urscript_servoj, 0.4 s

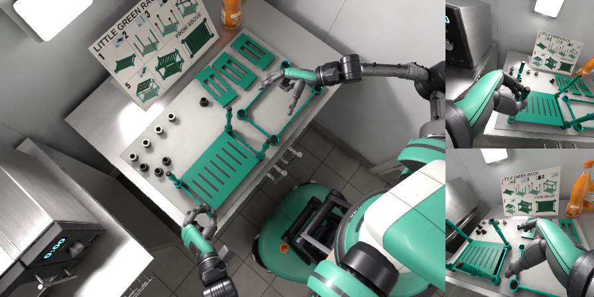R joints 64 68 -42 124 77 -52 74, 510 -123 211, 7 74 -67, 100 -9 1, 96, tips 15 -12 123, 23 106 124, 6 106 125, -10 40 67, -22 39 59. L joints 20 42 27 133 70 -90 62, 447 265 228, 23 -72 -66, -94 -33 2, 9, tips 16 -32 124, 25 -56 126, 6 -57 125, -10 -43 56, -22 -42 51. Torso joints 227. Base. Camera 382 273 1069, 17 -20 -97, -76 -65 0
servoj([1.1135, 1.1919, -0.7308, 2.1564, 1.3452, -0.9144, 1.2887]) # right
rq_move(0) # right
set_thumb([0.015, -0.012, 0.123]) # right
set_index([0.023, 0.106, 0.124]) # right
set_middle([0.006, 0.106, 0.125]) # right
set_ring([-0.010, 0.040, 0.067]) # right
set_little([-0.022, 0.039, 0.059]) # right
servoj([0.3404, 0.7394, 0.4761, 2.3225, 1.2295, -1.5680, 1.0764]) # left
rq_move(231) # left
set_thumb([0.016, -0.032, 0.124]) # left
set_index([0.025, -0.056, 0.126]) # left
set_middle([0.006, -0.057, 0.125]) # left
set_ring([-0.010, -0.043, 0.056]) # left
set_little([-0.022, -0.042, 0.051]) # left
set_torso([0.227])
set_base([0.000, 0.000, 0.0000])

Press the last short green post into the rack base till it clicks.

set_little([-0.021, 0.039, 0.060]) # right
servoj([0.3079, 0.7189, 0.4823, 2.3241, 1.2181, -1.5551, 1.0570]) # left
rq_move(255) # left
set_thumb([0.019, -0.051, 0.118]) # left
set_index([0.022, -0.046, 0.122]) # left
set_middle([0.005, -0.050, 0.121]) # left
set_ring([-0.011, -0.042, 0.056]) # left
set_little([-0.022, -0.041, 0.051]) # left
set_base([0.000, 0.000, -0.0002])
